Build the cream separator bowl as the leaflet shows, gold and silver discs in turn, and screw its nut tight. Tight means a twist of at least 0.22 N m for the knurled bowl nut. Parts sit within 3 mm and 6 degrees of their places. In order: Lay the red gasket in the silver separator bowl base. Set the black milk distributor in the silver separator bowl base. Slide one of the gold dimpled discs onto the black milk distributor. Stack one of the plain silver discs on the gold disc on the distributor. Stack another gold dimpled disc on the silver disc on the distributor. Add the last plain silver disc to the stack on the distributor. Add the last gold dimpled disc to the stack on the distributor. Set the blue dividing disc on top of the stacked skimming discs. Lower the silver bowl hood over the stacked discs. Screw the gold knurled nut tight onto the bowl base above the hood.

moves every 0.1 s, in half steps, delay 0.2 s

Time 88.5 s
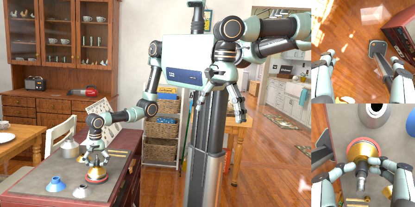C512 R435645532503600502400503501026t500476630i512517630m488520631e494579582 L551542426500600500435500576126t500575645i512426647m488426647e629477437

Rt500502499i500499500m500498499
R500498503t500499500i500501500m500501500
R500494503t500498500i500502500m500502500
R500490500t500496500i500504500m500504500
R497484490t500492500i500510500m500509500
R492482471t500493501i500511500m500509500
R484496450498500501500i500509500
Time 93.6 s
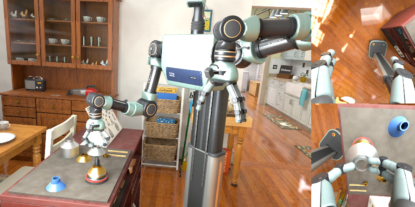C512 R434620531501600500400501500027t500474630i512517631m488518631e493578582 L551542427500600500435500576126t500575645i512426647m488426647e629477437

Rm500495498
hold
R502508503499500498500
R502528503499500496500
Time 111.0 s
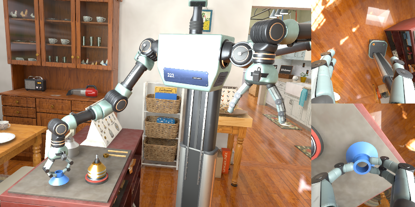C512 R397647512498600499428498430028t500474629i512520630m488518631e455568565 L579542428500600500418500558126t500575645i512426647m488426647e653478458

R563422533
R563422536
R566426537499500498500
R572430539
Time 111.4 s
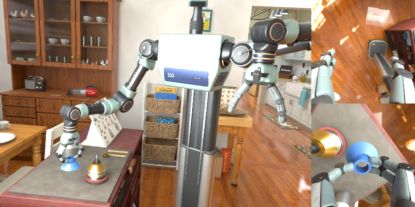C512 R407633517498600498428497430027t500474629i512519630m488518631e460571582 L579542429500600500418500558126t500575645i512426647m488426647e653477458

R574452541
R578480543500502500500
R566506537
R545518525t500507498i500495498m500492497
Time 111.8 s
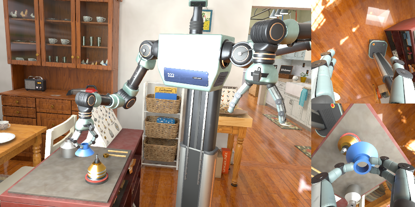C512 R422618525497600498428497430027t500475629i512519630m488518631e463570597 L579542429500600500418500558126t500575645i512426647m488426647e653477458

R525516514t500506498i500496498m500493497
R510508507
hold
hold
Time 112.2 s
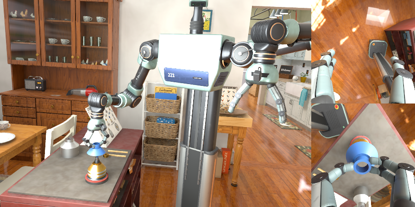C512 R435620532497600498428497431027t500474630i512519630m488518631e470570605 L580542429500600500418500558126t500575645i512426647m488426647e653477458

hold
hold
hold
hold
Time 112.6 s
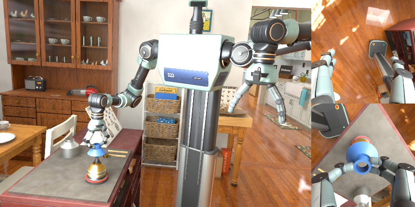C512 R435620532498600498428497431028t500474630i512520630m488518631e470570605 L579542428500600500418500558126t500575645i512426647m488426647e653477458

hold
R501518504
R499538506503500500500
R501550504
R501550502
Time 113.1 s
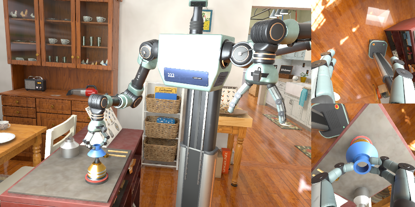C512 R435621532498600498428497431028t500474630i512520630m488518631e470570605 L579542429500600500418500558126t500575645i512426647m488426647e653477458

R502552503
R500546503
R500536503
R500526503
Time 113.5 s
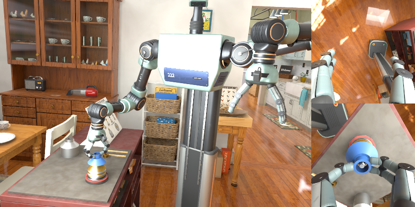C512 R435634532498600499428498431028t500474630i512520630m488518631e476573602 L579542428500600500418500558126t500575645i512426647m488426647e653477458

R501512502
hold
hold
hold
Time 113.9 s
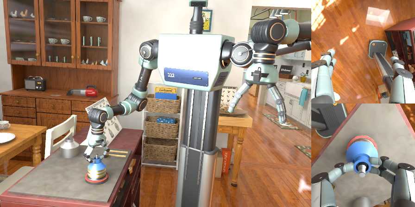C512 R435639532497600499428498431028t500474630i512520630m488518631e478574600 L579542429500600500418500558126t500575645i512426647m488426647e653477458

hold
Rt500503499i500498499m500497498
Rt500501500i500499500m500499500
R500494503t500498500i500501500m500501500
R496490505t500497500i500503500m500503500
R483486514t500496500i500504500m500504500
R470484527t500494500i500508500m500511500
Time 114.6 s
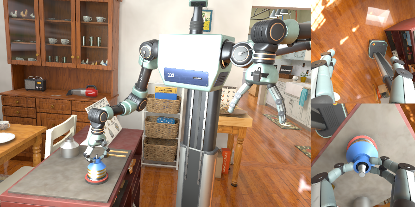C512 R435639532497600499428498431030t500473630i512520630m488519631e478574600 L579542429500600500418500558126t500575645i512426647m488426647e653477458

R463490531t500491505i500516508m500518507
R467500529t500490509i500511508m500513507
R481504518i500508506m500509506
Rt500497504i500504503m500504503
